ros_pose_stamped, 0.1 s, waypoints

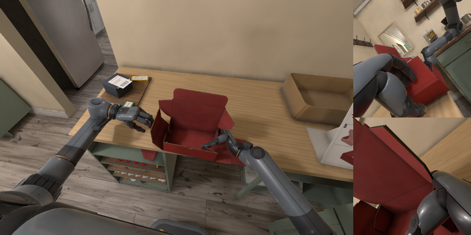R 518 -28 859, -3 99 -14, 100 2 -6, 96, tips 15 -20 117, 30 115 118, 6 116 119, -19 116 116. L 472 219 886, 2 -69 -73, -2 72 -69, 48, tips 17 -12 123, 26 -78 124, 6 -74 124, -13 -40 67. Base. Head 12 50. Camera 124 18 1409, 63 13 -77, 21 -98 0
right_pose: {position: {x: 0.5176, y: -0.0281, z: 0.8592}, orientation: {x: -0.542, y: -0.525, z: -0.444, w: 0.483}}
right_gripper: {position: 0.0960}
right_thumb: {thumb_x: 0.0150, thumb_y: -0.0202, thumb_z: 0.1171}
right_index: {index_x: 0.0300, index_y: 0.1148, index_z: 0.1182}
right_middle: {middle_x: 0.0056, middle_y: 0.1163, middle_z: 0.1193}
right_ring: {ring_x: -0.0189, ring_y: 0.1162, ring_z: 0.1162}
left_pose: {position: {x: 0.4716, y: 0.2185, z: 0.8861}, orientation: {x: -0.014, y: 0.929, z: -0.371, w: 0.007}}
left_gripper: {position: 0.0480}
left_thumb: {thumb_x: 0.0172, thumb_y: -0.0117, thumb_z: 0.1235}
left_index: {index_x: 0.0264, index_y: -0.0781, index_z: 0.1245}
left_middle: {middle_x: 0.0056, middle_y: -0.0743, middle_z: 0.1237}
left_ring: {ring_x: -0.0131, ring_y: -0.0404, ring_z: 0.0670}
base: {forward: 0.0000, left: 0.0000, turn_left: 0.000}
head: {pan: 0.207, tilt: 0.873}

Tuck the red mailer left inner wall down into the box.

right_pose: {position: {x: 0.5142, y: -0.0192, z: 0.8553}, orientation: {x: -0.534, y: -0.532, z: -0.447, w: 0.481}}
right_thumb: {thumb_x: 0.0025, thumb_y: -0.0206, thumb_z: 0.1150}
right_index: {index_x: 0.0302, index_y: 0.1131, index_z: 0.1190}
right_middle: {middle_x: 0.0056, middle_y: 0.1166, middle_z: 0.1189}
right_ring: {ring_x: -0.0188, ring_y: 0.1160, ring_z: 0.1164}
left_pose: {position: {x: 0.4740, y: 0.1850, z: 0.8778}, orientation: {x: -0.014, y: 0.924, z: -0.381, w: 0.009}}
left_gripper: {position: 0.0558}
left_thumb: {thumb_x: 0.0171, thumb_y: -0.0125, thumb_z: 0.1235}
left_index: {index_x: 0.0265, index_y: -0.0821, index_z: 0.1248}
left_middle: {middle_x: 0.0056, middle_y: -0.0907, middle_z: 0.1256}
left_ring: {ring_x: -0.0132, ring_y: -0.0404, ring_z: 0.0671}
head: {pan: 0.196, tilt: 0.871}
